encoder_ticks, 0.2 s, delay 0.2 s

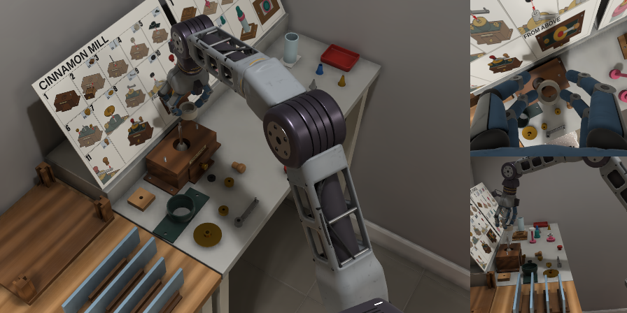R joints 24 29 75 0 59 91, 934 -284 189, 25 -12 -96, -42 -91 0, 55, tips 18 -36 147, 18 35 147, -18 27 147, -18 -27 147. Torso joints 314. Camera 252 534 1194, 36 -55 -75, -83 -55 1
2325,2379,2907,2044,2722,3078,55,18,-36,147,18,35,147,-18,27,147,-18,-27,147,314

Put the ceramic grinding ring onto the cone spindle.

2296,2382,2977,2046,2649,3076,56,18,-37,147,18,36,147,-18,9,142,-18,-9,142,314
